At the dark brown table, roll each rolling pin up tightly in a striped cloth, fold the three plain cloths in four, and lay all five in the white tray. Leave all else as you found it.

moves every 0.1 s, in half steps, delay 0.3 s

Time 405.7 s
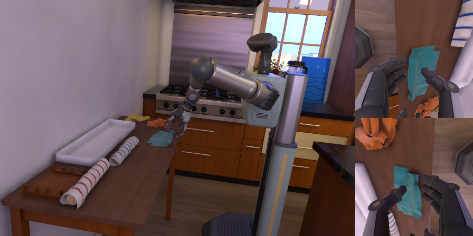C516 R511614635463593505592538487030t500475645i523523646m500523646r477524647e554520697 L506615588463593505408463513030t500525645i523477646m500477646r477477647e530519518

L462522515
L468522514
L474522511
L481526510
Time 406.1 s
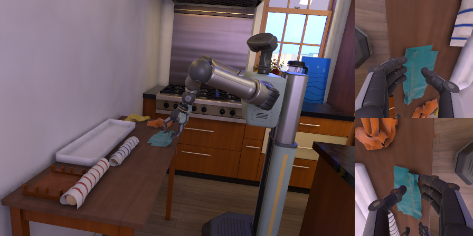C516 R511614635463593505592538487030t500475645i523523646m500523646r477524647e554520697 L499619591463593505408463513030t500525645i523477646m500477646r477477647e528523521

L483528508
R502498500 L487526506
L491520505
L498510502
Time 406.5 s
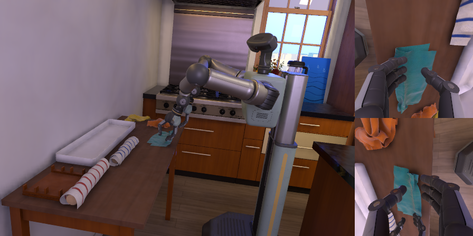C516 R511614635463593505592538487030t500475645i523523646m500523646r477524647e554520697 L493625593463593505408463513030t500525645i523477646m500477646r477477647e526527524

L504502501
L508498499
L513498496e502492502
L515498494e502492500
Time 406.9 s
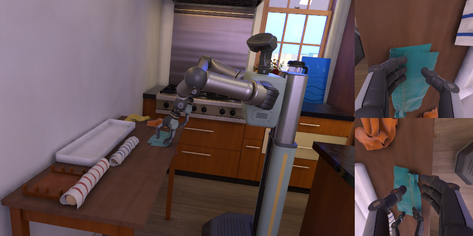C516 R511614635463593505592538487030t500475645i523523646m500523646r477524647e554519697 L491629594463593505408463513030t500525645i523477646m500477646r477477647e526530525

L517498494e500500498
L517498494
L515498496
L513498496
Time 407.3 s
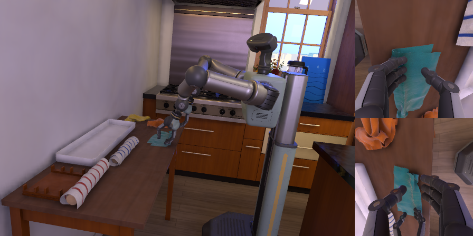C516 R511614635463593505592538487030t500475645i523523646m500523646r477524647e554519697 L493629593463593505408462513030t500525645i523477646m500477646r477477647e526528524

L510498497
hold
L504498499
hold
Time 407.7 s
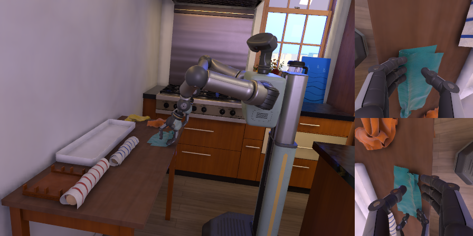C516 R511614635463593505592538487030t500475645i523523646m500523646r477524647e554519697 L496629592463593506408463513030t500525645i523477646m500477646r477477647e526528523

hold
R465500491500500498500 L492488497504500499500
R428502482499500496500e482508469 L483480494511500495500
R417504475 L477478489515500496500
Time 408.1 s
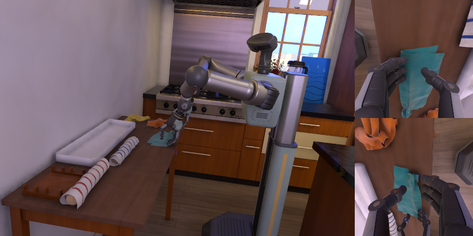C516 R511614635463593505592538487030t500475645i523523646m500523646r477524647e554519697 L497629592463593506408462513030t500525645i523477646m500477646r477477647e526528523

R421506475500500498500 L477480489515500496500
R431508475 L479484491515500494500
R439508474500500500500 L479488493517502494500
R441512470 L475494493519502494500
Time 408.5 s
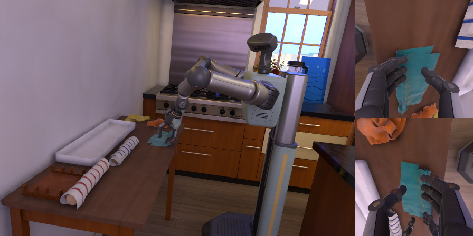C516 R497615632466594505593535486030t500475645i523523646m500523646r477524647e549522689 L493626591465593513407464510030t500525645i523477646m500477646r477477647e529528514

R442516466 L471498492523500495500
R446522463 L467500492525500493500
R452522465 L467498492525502493500
R464524471 L473498494521502495500
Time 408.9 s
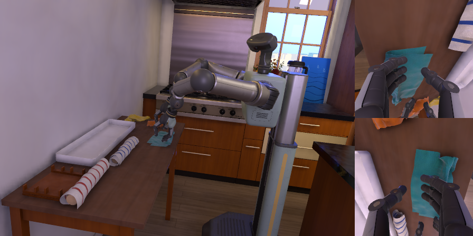C516 R482617625467594505593534486030t500475645i523523646m500523646r477524647e544526677 L487624589470592526406468506030t500525645i523477646m500477646r477477647e532532504

R473524478 L478500497514500498500
R485524488 L488502500508500499500
R494520497 L494506503
R500520500 L497512504
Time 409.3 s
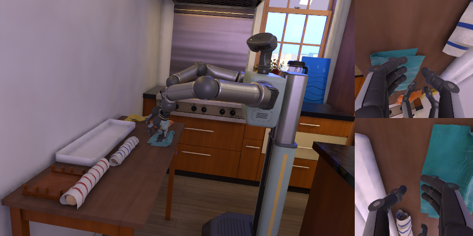C516 R472623618467594505593534486030t500475645i523523646m500523646r477524647e541532666 L480624588475588541404471502030t500525645i523477646m500477646r477477647e535537497

R500518500 L500516502
R500510500 L502510502
hold
R504500503
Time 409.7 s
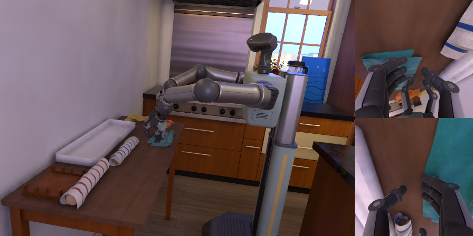C516 R470628617466594505593534486030t500475645i523523646m500523646r477524647e541535664 L478626588475587543404472501030t500525645i523477646m500477646r477477647e535539497

hold
hold
L502500500
L502502500
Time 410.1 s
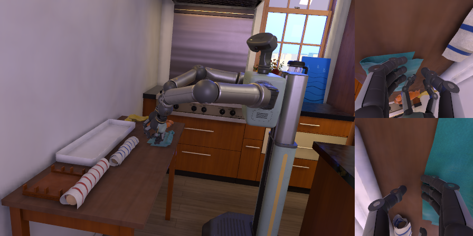C516 R470629616466594505593534486030t500475645i523523646m500523646r477523646e541535664 L478627588475587543404472501030t500525645i523477646m500477646r477477647e535539497

R502502502 L502506500
Rr500501501 L502506502
Rm500501501 L502506502
R502502502 L500502502
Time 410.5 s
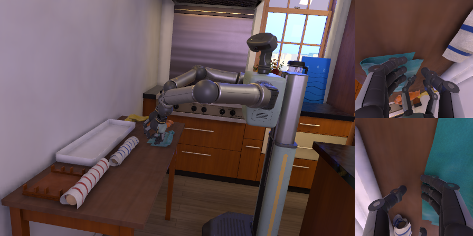C516 R470629616466594505593534486030t500475645i523523646m500522646r477522646e541535664 L478628588475587543404472501030t500525645i523477646m500477646r477477647e535540497

Rr500502501 L496500503
Rm500502501 L489500507
L489500507i500499501
Rr500503501 L489500507
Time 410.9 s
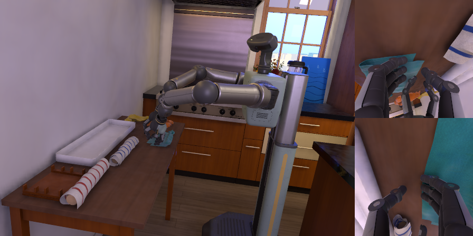C516 R470629616466594505593534486029t500475645i523523646m500522646r477522646e541535664 L478629588475587543404472501030t500525645i523478646m500477646r477477647e534540498

L489500509
L489500509
Rm500503500 L489500509i500498501
L491500507
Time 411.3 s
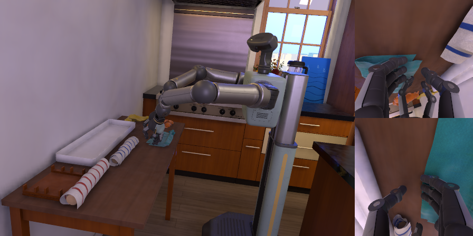C516 R470629616466594505593534486029t500475645i523523646m500522647r477522647e541535664 L475629590475587543404472501030t500525645i523478646m500477646r477477647e533540500

Rm500503501r500504501
L500500502
hold
Rm500503501 Li500498501
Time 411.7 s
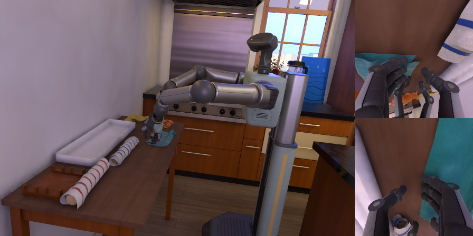C516 R470629616466594505593534486030t500475645i523523646m500523647r477522647e541535664 L473629591475587543404472501030t500525645i523477647m500477646r477477647e532540502

hold
Rr500504501
R502504498 L497500504i500497501e497494508
R501504492e500502486 L494500503
R501504490 L492502503
R500502488r500505501 L492502501500500500500
L496500499
R503502496 L498498500
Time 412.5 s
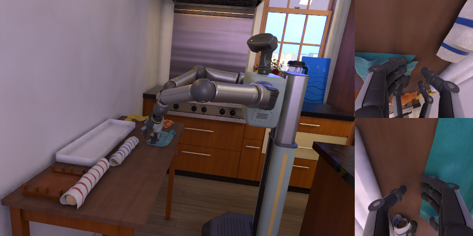C516 R470629616466594505593534486030t500475645i523523646m500523647r477523646e541535663 L472629591475587543404472501030t500525645i523476647m500477646r477477647e532539503

R502492500m500503501 L501486496i500500501
R504476503 L503474490
R503476504m500501500r500501501 L505476493i500502499
R504486503m500498499r500498499 L506488499
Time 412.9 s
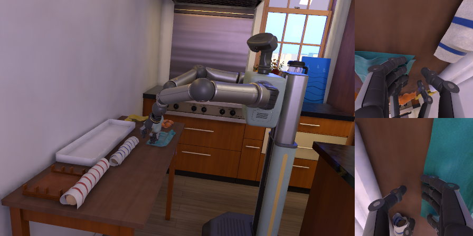C516 R470629614466594505593534486031t500475645i523523646m500523647r477524646e541535662 L471629591475587543404472501030t500525645i523475647m500477646r477477647e532539503

Rr500497499
Rr500497499
hold
hold
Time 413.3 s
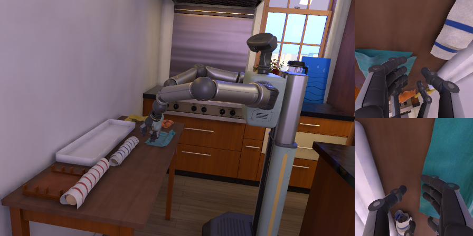C516 R470626614466594505593534486032t500475645i523523646m500524647r477525647e541533663 L471625589475587543404472501030t500525645i523477647m500477646r477477647e533537502

R507484511 L508486503494506501500t500503500i500497500m500497500r500497500
R509472521 L512476504488512500500t500506500i500493500m500493500r500494500
R511466526 L511474506486514500500t500509500i500490500m500490500r500490500
R512468530 L512478504486514502500t500511500i500489500m500488500r500489500
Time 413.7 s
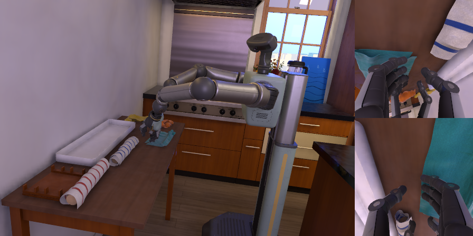C516 R470626614466594505593534486031t500475645i523523646m500523647r477523646e541532663 L471625589475587542404472502030t500525645i523477646m500477646r477477647e532536502

R512472530 L512480504488516502500t500512500i500488500m500488500r500488500
R512472532 L513484506486520502500t500513500i500488500m500488500r500488500
R514474534 L513486508486522502500t500513500i500488500m500488500r500488500
R515476540 L515490510486522502500t500513500i500488500m500488500r500488500
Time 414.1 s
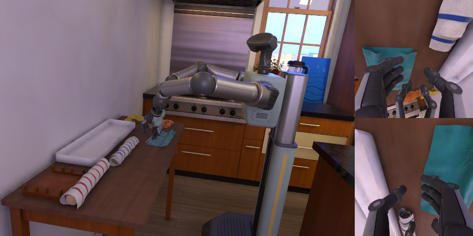C516 R472619620466594505593534486031t500475645i523523646m500523647r477523646e543528670 L473620590478591536405471515050t500534645i523467647m500467646r477467647e531531506

R516476545498500498500 L515490512485524504500t500513500i500488500m500488500r500488500
R518476549499500496500 L516490516485528504500t500513500i500488500m500488500r500488500
R517476553 L516492518486530502500t500510500
R517478555501500496500e519482539 L516494518484532502500
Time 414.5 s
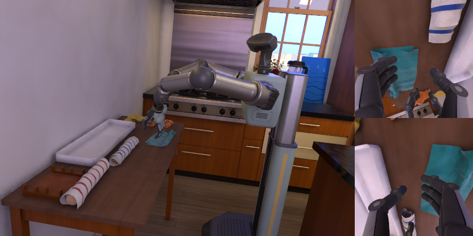C516 R474613628466594505593534486031t500475645i523523646m500523647r477523646e545524679 L476618591482594530410472533078t500548645i523452647m500452647r477453647e530526512

R519480555499500496500 L516494518483534504500
R519480555499500496500 L515492520485534504500
R517480553499500496500 L515494520488534502500
R516482549501500496500 L515496520488532500500
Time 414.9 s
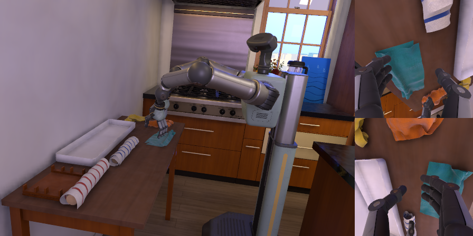C516 R478609639469595504594531486031t500475645i523523646m500523647r477523646e550520689 L479616595486596522421476557098t500558645i523443647m500443647r477443647e529522520

R514484544501500496500 L513496520488532500500
R515484540 L514496518490530501500
R513486536500500498500 L512498516492528501500
R512486532500500498500 L512500516492528501500e499490540
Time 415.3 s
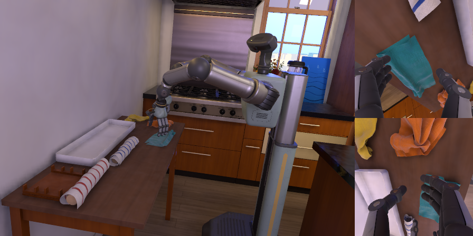C516 R481605651471596504595529486031t500475645i523523646m500523647r477523646e555518698 L482615599490598516439481577099t500559645i523443647m500443647r477443647e528518529

R510486532500500498500 L512502516492528499500e500488542
R510488530500500498500 L512502516492528499500
R510490530 L512502516492528499500
R510488528500500498500 L512504514492526499500
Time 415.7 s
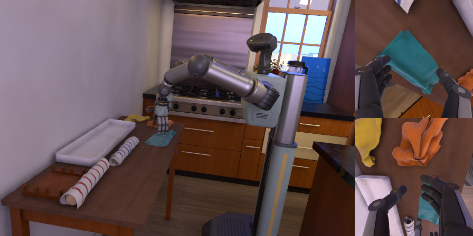C516 R484602659473596504595527486031t500475645i523523646m500523647r477523646e558517703 L484615603493599511458487590099t500559645i523443647m500443647r477443647e528515537

R510488528 L510504513494526499500
R509490525500500498500 L510506515494526499500
R507490523 L510508515494526499500
R507490521 L510508515494526497500
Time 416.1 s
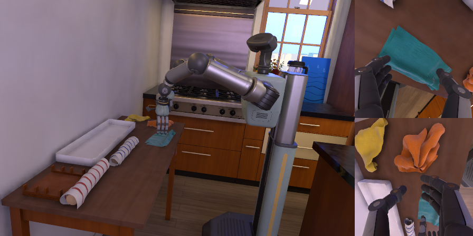C516 R485600665474597504596526486031t500475645i523523646m500523647r477523646e562516707 L486616606496600506477493597099t500559645i523443647m500443647r477443647e529514544

R510492519 L510508515494524497500
R508494519498500498500 L510510513496524499500
R506494517 L510512513496524499500
R504494513 L508510513496522497500
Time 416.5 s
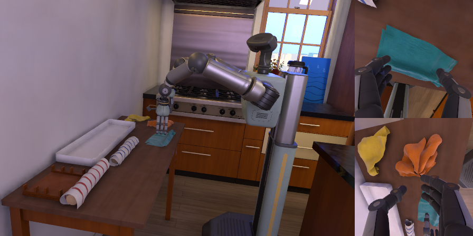C516 R487598671475597504596525486031t500475645i523523646m500523647r477523646e564516710 L488618610498600503497497600099t500559645i523443647m500443647r477443647e529514551

L507506509498514498500
R504498501
hold
hold
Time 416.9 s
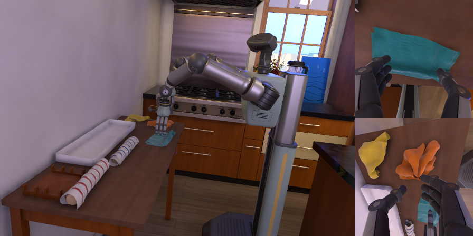C516 R488597674476597503596524486031t500475645i523523646m500523647r477523646e566516712 L489621613500600500514500599099t500559645i523443647m500443647r477443647e530515556

hold
hold
R501496496 L501498496
hold
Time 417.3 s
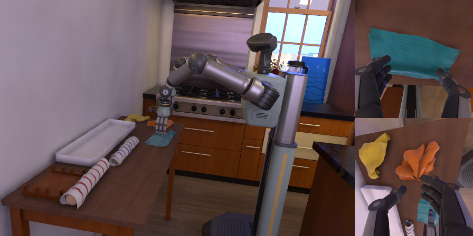C516 R488598674476597503596524486031t500475645i523523646m500523647r477523646e566516712 L490621613500600500514500599099t500559645i523443647m500443647r477443647e530515556

hold
L503498496
hold
hold
L502516498500504500500
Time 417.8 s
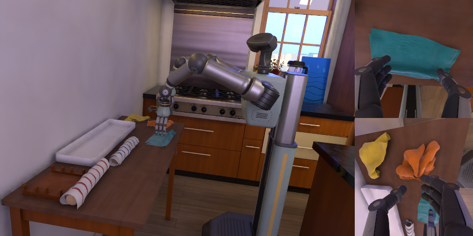C516 R488597674476597503596524486031t500475645i523523646m500523647r477523646e566516712 L489621613500600500514500599099t500559645i523443647m500443647r477443647e530515556

L500534498500510500500
R500498498 L500538498500510500500e489534507
L500530500502508500500e488536500
L502524498e492528501
Re497496494 L503518496500504500500e495520505
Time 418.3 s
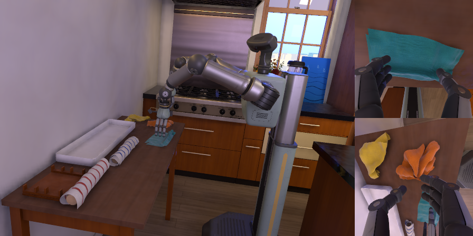C516 R488597674476597503596524486031t500475645i523523646m500523647r477523646e566516712 L489626613500600500519500598099t500559645i523443647m500443647r477443647e528519557

L503512496
L502510498
hold
L502502498
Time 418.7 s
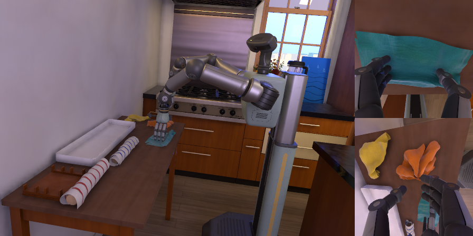C516 R487597674476597503596524486031t500475645i523523646m500523647r477523646e566515711 L489631613500600500523500597099t500559645i523443647m500443647r477443647e527523557

hold
hold
L503502496502498500500
L503500496502494500500i500499500r500499500
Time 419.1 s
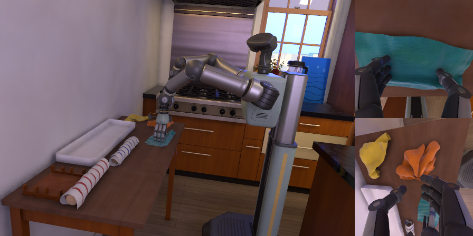C516 R487597674476597503596524486031t500475645i523523646m500523647r477523646e566515711 L489632613500600500523500597099t500559645i523442647m500442647r477442647e527523557

L503500494500488500500m500499500
L503502494500482500500
L503500494502478500500
L503500492502474500500
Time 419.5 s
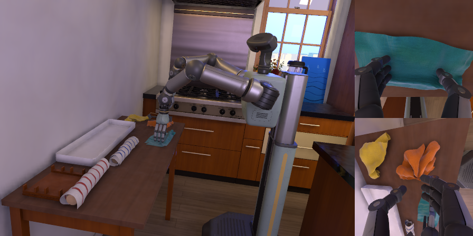C516 R487597674476597503596524486031t500475645i523523646m500523647r477523646e566515711 L489632613500600500520500598099t500559645i523442647m500442647r477442647e527524557

L503500490502470500500r500501500
L503500490502468498500
L503500490502466498500m500501500
L503500492502464500500
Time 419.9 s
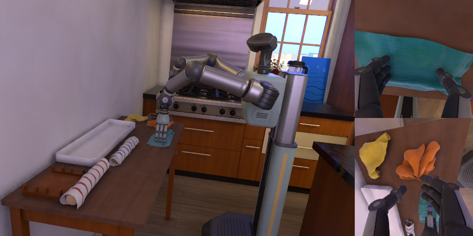C516 R487597674476597503596524486031t500475645i523523646m500523647r477523646e566515711 L489632612500600499502501600100t500559645i523442647m500442647r477441647e526525555

L503500490500464500500
L503500490500466500500
L501500490502468500500
L501500490502470500500r500501500
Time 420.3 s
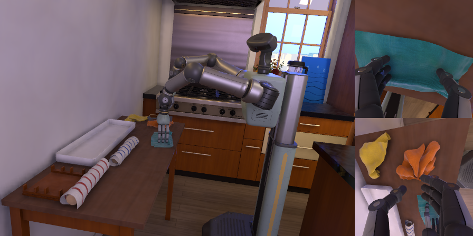C516 R487597674476597503596524486031t500475645i523523646m500523647r477523646e566515711 L490632610500600500477500597100t500559645i523442647m500442647r477442647e525527552

L503500490502472500500
L503500490502472500500i500500499
L503500492500474500500
L503500492500474500500
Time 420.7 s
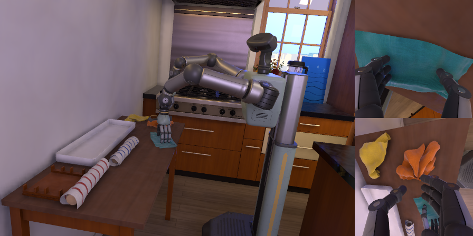C516 R487597674476597503596524486031t500475645i523523646m500523647r477523646e566515711 L490632608500600500455500589099t500559645i523442647m500442647r477442647e525528550

L503500490502474500500
L503500490502474500500i500500501
L503500490502474500500m500499500
L503500490500476500500
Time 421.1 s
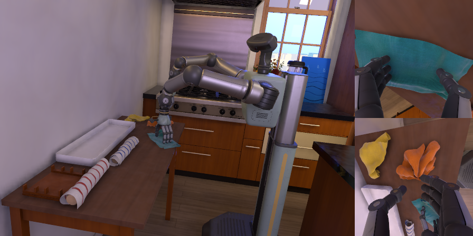C516 R487597674476597503596524486031t500475645i523523646m500523647r477523646e566515711 L490632607500600499438501578099t500559645i523442646m500442647r477442647e524530547

L503500490500476500500
L503500490502474500500
L503500490502474502500
L504500488500474502500
